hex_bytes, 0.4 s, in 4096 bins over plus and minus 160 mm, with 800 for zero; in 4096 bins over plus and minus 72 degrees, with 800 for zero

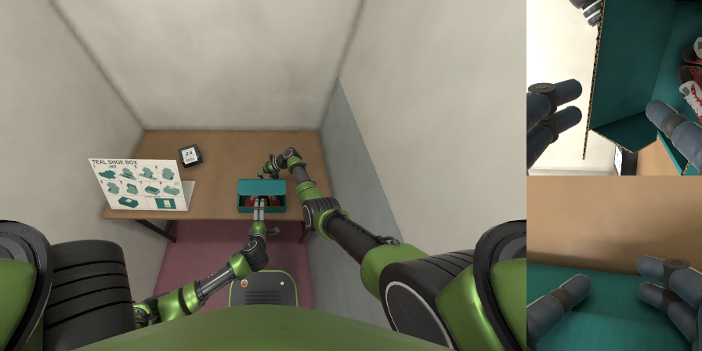R 21 868 546, -20 97 13, 97 18 15, 35, tips 0 -27 145, 12 26 146, -12 26 147. L -11 732 315, 4 10 99, 7 99 -11, 49, tips 0 34 146, 12 -33 147, -12 -33 147. Base. Head 0 57. Camera 941, 0 84 54, 100 0 0

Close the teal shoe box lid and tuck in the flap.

800800800800800800B8580080080080080080080080080082A57487B6797D57249A9800800800800800800800800800800800800800800
